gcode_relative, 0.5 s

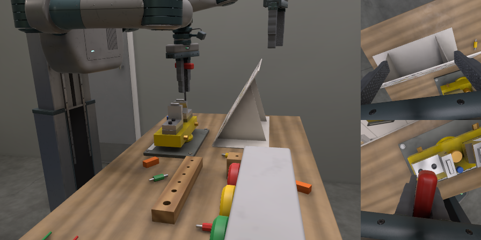R 394 121 183, 0 0 -100, -32 -95 0, 17. L 706 219 339, 0 0 -100, 0 -100 0, 128. Base. Camera 915 -899 387, -45 85 -27, 89 46 -4

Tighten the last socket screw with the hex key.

T1 G91 G1 X0.7 Y0.3 Z-3.7 A0.1 B0.1 C30.7 S0.0
